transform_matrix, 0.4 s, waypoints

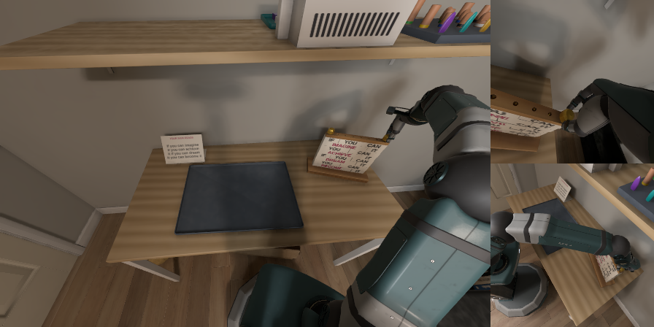R 731 -95 1011, 0 0 -100, 99 -16 0, 10, tips 11 29 125, 18 64 125, 7 44 72. Base. Head 26 49. Camera 11 206 1437, 60 28 -75, 43 -90 0
matrix: 0.162 0.987 -0.002 0.731 0.987 -0.162 0.001 -0.095 0.001 -0.002 -1.000 1.011; gripper: 0.010; thumb: 0.011 0.029 0.125; index: 0.018 0.064 0.125; middle: 0.007 0.044 0.072
base: 0.000 0.000 0.000
head: 0.445 0.848

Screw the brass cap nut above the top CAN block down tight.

matrix: 0.162 0.987 -0.002 0.731 0.987 -0.162 0.001 -0.094 0.001 -0.003 -1.000 1.012; gripper: 0.017; thumb: 0.017 0.024 0.125; index: 0.014 0.070 0.125; middle: 0.007 0.044 0.071
